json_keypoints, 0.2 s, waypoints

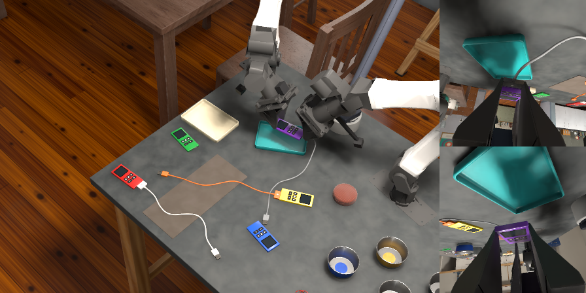R 217 -64 87, -20 60 -77, -94 -33 -1, 39. L 178 30 87, 21 -57 -79, 94 34 1, 25. Camera 1100 819 1392, -40 -52 -75, -81 59 2
{"right": {"points": [242.0, -135.9, 180.1, 245.1, -54.1, 87.6, 189.7, -73.6, 87.1]}, "left": {"points": [152.1, 98.3, 182.3, 198.7, 37.8, 87.1, 156.6, 22.5, 86.7]}}

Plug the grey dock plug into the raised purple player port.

{"right": {"points": [242.8, -135.7, 179.6, 241.1, -55.4, 87.2, 195.0, -72.0, 86.5]}, "left": {"points": [152.2, 98.6, 181.7, 209.2, 41.3, 86.9, 146.3, 18.8, 86.2]}}
